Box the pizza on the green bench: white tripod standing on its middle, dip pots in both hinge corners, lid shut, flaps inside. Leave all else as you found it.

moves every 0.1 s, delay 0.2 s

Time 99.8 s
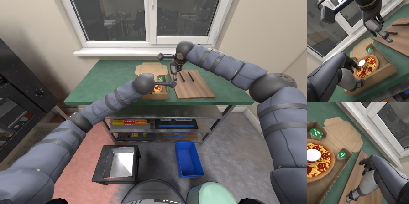C546 R531584393508600501493499600070t515488623i516602625m506544574r490540566l478539560e589545314 L496585366500594534501534406017t515476625i515430625m506456574r490460566l478461560e426585309 E500546

R500501500
R500509500
R500519500
R500527500
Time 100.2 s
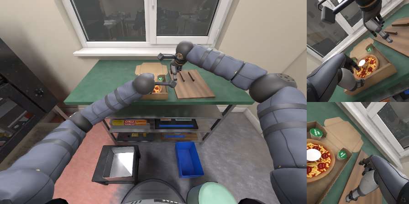C546 R531585394508600501493499600070t515488623i516602625m506544574r490540566l478539560e589546314 L496585366500594534501534406017t515476625i515430625m506456574r490460566l478461560e426585309 E500546

R499530500
R499527500
R500523500
R502517500
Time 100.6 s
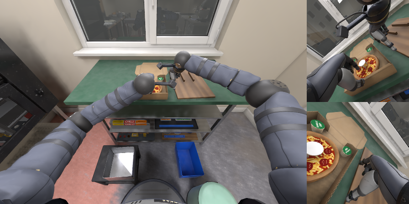C546 R531597393508600501493500600070t515488623i516602625m506544574r490540566l478539560e589552314 L496585365500594534501534406017t515476625i515430625m506456574r490460566l478461560e426585309 E500546

R505511500
R509506501500500499500
R513502504e505497498
R520500509500500498500
